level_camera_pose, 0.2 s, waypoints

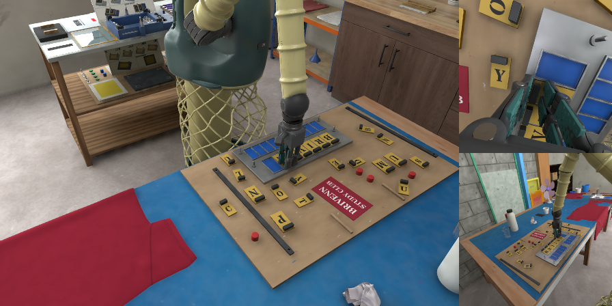R 202 800 930, 1 100 0, -54 1 84, 22. Base. Camera 845, 0 64 77, 100 0 0
R550700482501600500446501584022 B500500500

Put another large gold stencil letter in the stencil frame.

hold
